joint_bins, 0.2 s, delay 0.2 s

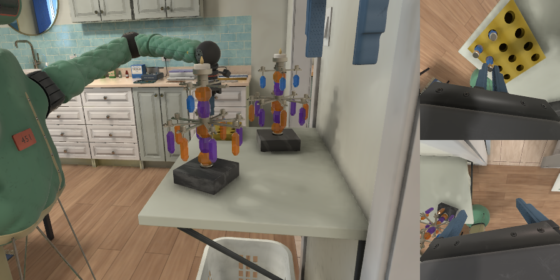R joints -24 133 33 93 128 -89 24, 731 -446 326, 0 0 -100, 0 -100 0, 110. L joints 122 61 -115 120 -76 86 74, 648 313 81, 0 0 -100, 32 -95 -1, 12. Torso joints 475. Base. Camera 552 -799 345, 8 94 -32, 99 -9 -4

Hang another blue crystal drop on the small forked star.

128 128 128 128 128 128 128 255 133 120 129 125 135 129 128 22 128 128 128 128
